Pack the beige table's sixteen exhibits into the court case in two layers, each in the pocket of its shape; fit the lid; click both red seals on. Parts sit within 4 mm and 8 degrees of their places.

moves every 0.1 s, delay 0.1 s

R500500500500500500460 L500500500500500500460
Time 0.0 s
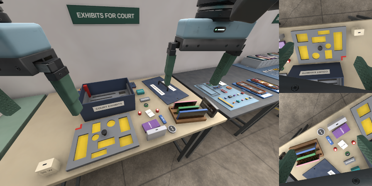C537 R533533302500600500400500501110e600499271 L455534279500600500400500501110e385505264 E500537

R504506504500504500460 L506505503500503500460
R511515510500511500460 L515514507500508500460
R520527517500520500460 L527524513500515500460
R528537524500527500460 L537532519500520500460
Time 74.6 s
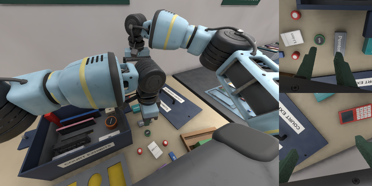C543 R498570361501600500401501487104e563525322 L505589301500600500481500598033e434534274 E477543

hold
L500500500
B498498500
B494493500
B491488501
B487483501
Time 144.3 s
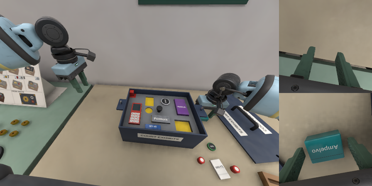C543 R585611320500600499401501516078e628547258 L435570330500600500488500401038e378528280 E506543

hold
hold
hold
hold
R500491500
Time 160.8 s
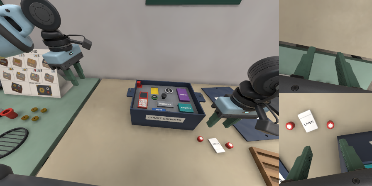C543 R576587292500600500400500503051e635536246 L435560330500600500488500401038e380524281 E506543

R522541483500493500500
R516529488500495500500
R510517493500497499500
R504508497
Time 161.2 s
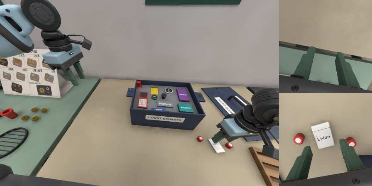C543 R585602285500600500400500493051e640544234 L435560330500600500488500401038e380524281 E506543

R501502499500499500500
R500500500
hold
R500502501
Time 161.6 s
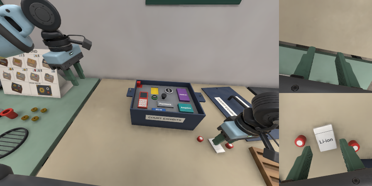C543 R585604284501600500400501492051e641545232 L435560330500600500488500401038e380524281 E506543

R500513500500499500500
R499524500500498500500
R500524500e498504504
R500517500
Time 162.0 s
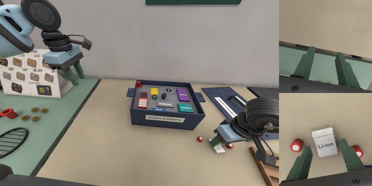C543 R585610284501600499401501490051e641546233 L435560330500600500488500401038e380524281 E506543

R500508500
R500502500
hold
R500500500500500500480
hold
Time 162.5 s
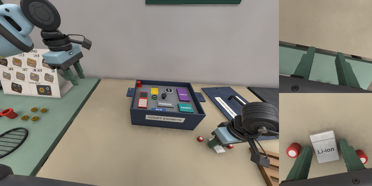C543 R585613284501600500401501490051e641547233 L435560330500600500488500401038e380524281 E506543

hold
hold
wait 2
R499491500
R499481501
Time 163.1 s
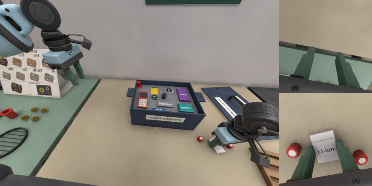C543 R585613284501600500401501490039e641547233 L435560330500600500488500401038e380524281 E506543

R496471504
R493462507500501500500
R489453512
R486446515500502500500e490479523
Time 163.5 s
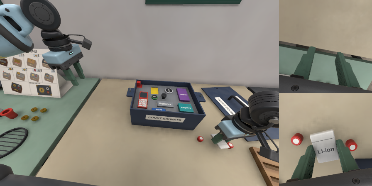C543 R583601286501600500400501490039e640543235 L435560330500600500488500401038e380524281 E506543

R485448515e489478524
R485455515500501500500e487479522
R483468517499502500500
R479481521
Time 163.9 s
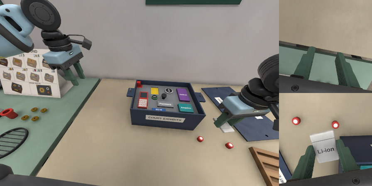C543 R577579293500600500400500492039e636535245 L435560330500600500488500401038e380524281 E506543

R471492530500503500500
R463498538501504500500
R458501543501504500500
R456501545501504500500e457493542
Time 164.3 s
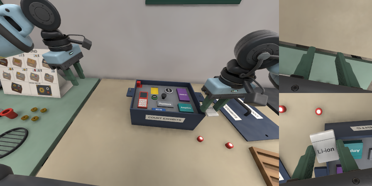C543 R565574306501600499400501497039e625530261 L435560330500600500488500401038e380524281 E506543

R456502545500505500500e454492538
R456502544501505500500
R456503544501504500500
R457503544501504500500
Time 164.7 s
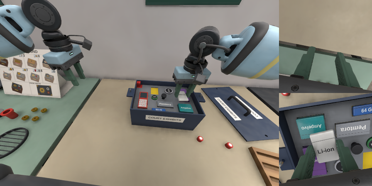C543 R545575325501600499400501504039e604528278 L435560330500600500488500401038e380524281 E506543

R460504542501504500500
R464507537501504500500
R474512527
R484517518501501500500
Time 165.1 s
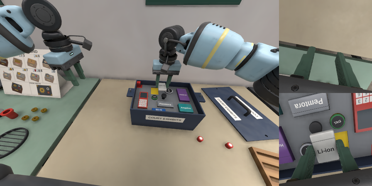C543 R528577343501600498401501510039e580529289 L435560330500600500488500401038e380524281 E506543

R492518511501501501500
R496514506
R499508502
hold
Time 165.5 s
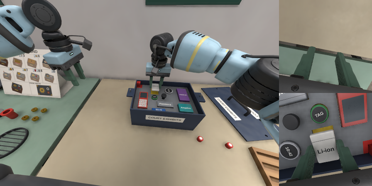C543 R523584349500600499401500512039e572533291 L435560330500600500488500401038e380524281 E506543

hold
hold
R501503500
R501506501500500499500
R501508501
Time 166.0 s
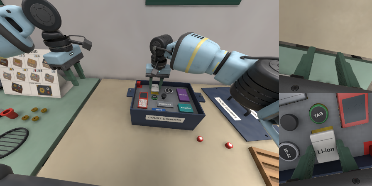C543 R523585349500600499401500512039e573534291 L435560330500600500488500401038e380524281 E506543

R500507500
R500506499
R500505500
R500504500
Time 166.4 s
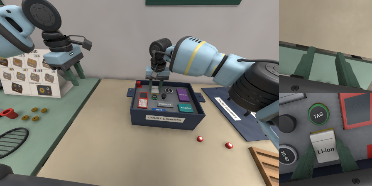C543 R523588349501600499401501512039e573536291 L435560330500600500488500401038e380524281 E506543

R500503500
R500502500
hold
hold
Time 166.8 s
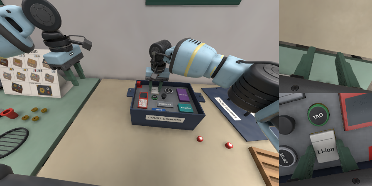C543 R523589349501600499401501512039e573536291 L435560330500600500488500401038e380524281 E506543

R500500500500500500510
R500500500500500500506
hold
R501498500
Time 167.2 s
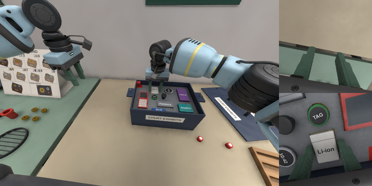C543 R523589349501600499401501512045e573536291 L435560330500600500488500401038e380524281 E506543

R504490500500503500500
R510482499500507500486
R522482498500515500500
R536486496500524500500
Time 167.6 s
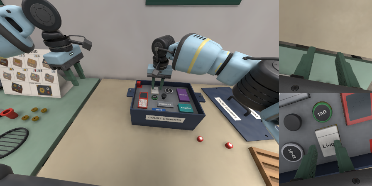C543 R526584348501600500402501520031e574534291 L435560330500600500488500401038e380524281 E506543

R550488494500534500500
R559489492500541500500e547491483
R563490492500543500500e546491480
R563491492499544501500e542496478
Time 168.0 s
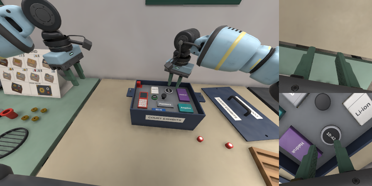C543 R549579345501600500426501567031e591530285 L435560330500600500488500401038e380524281 E506543

R564494494499545501500e538498478
R565499495500545500500e535498477
R565502495500544499500e531501478
R565505494500545499500
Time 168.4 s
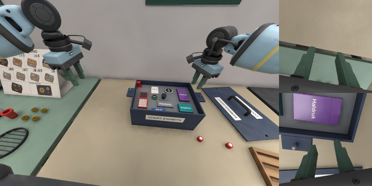C543 R577577342500600499485501599031e609529275 L435560330500600500488500401038e380525281 E506543

R564511494500544500500
R563514496500543500500
R564517496500544499500
R562516495500543499500
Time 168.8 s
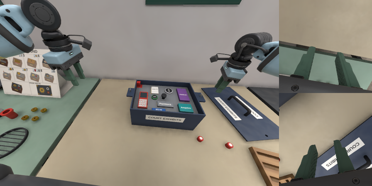C543 R606582339500600499551501586031e620532266 L435560330500600500488500401038e380524281 E506543

R562516495500543500500
R561515495500542500500
R557514496500538499500e502503497
R550513497500534499500
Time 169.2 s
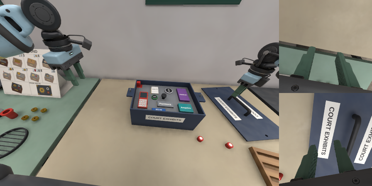C543 R633589337499600498593501537031e625536261 L435560330500600500488500401038e380524281 E506543

R534508498501524499500
R520505499501514499500
R509502500500506499500
R502501500
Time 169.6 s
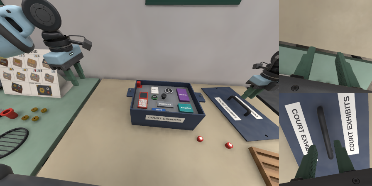C543 R647593336500600499600500506031e625538262 L435560330500600500488500401038e380524281 E506543

hold
hold
R500511501
R499522501
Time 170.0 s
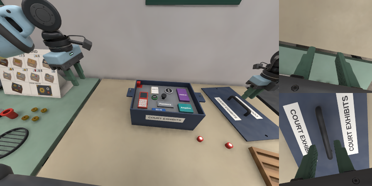C543 R647593336501600499600499506031e624538263 L435560330500600500488500401038e380524281 E506543

R499528501
R500527500
R500521500
R500513500
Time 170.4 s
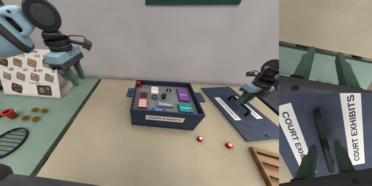C543 R647605336501600498600499506031e624543263 L435560330500600500488500401038e380524281 E506543

R500506500
hold
hold
R500500500500500501476
hold
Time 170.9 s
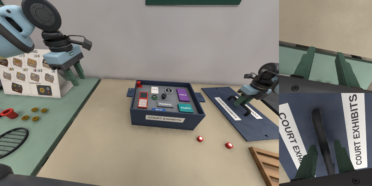C543 R647607336501600499600499506031e624544263 L435560330500600500488500401038e380524281 E506543

R500500500500500500500
hold
hold
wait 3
R498491500
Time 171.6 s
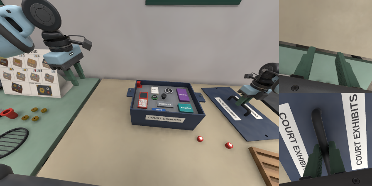C543 R647607336500600499600500506014e624545263 L435560330500600500488500401038e380524281 E506543

R495481500500498500500
R487469500501495500500
R477461499501492500500
R467455499500489500500
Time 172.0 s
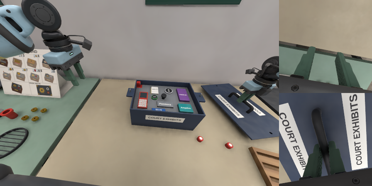C543 R643598336500600499599500511014e625541262 L435560330500600500488500401038e380524281 E506543

R459452499500486500500
R456451500500485500500
R455452500500485500500
R453455500500484500500e490478506
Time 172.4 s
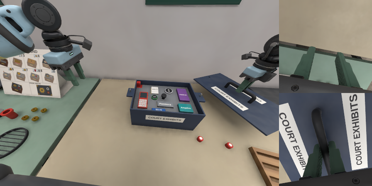C543 R625578336501600499595500532014e626533260 L435560330500600500488500401038e380524281 E506543

R449460500500483500500e488479506
R445473498500481500500e489487507
R441485497500480501500e489491508
R439494497500479501500
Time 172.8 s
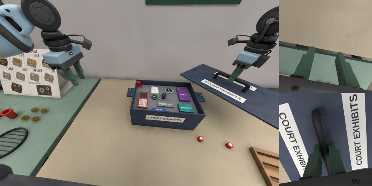C543 R602564335501600500582499557014e621524263 L435560330500600500488500401038e380524281 E506543

R436498498500478500500
R436499497500478500500
R436499497500478500500
R435499497500478500500e472493519
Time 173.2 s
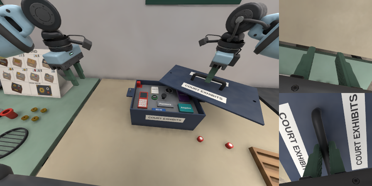C543 R574563335501600500559500581014e614522269 L435560330500600500488500401038e380524281 E506543

R436499497500478500500
R438498497500479500500
R442500497499480500500
R452502497500484500500
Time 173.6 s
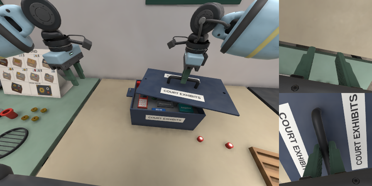C543 R546563334501600500529500596014e600520278 L435560330500600500488500401038e380524281 E506543

R465504498500488500500
R479506499500493501500
R489508500500496501500
R495506500
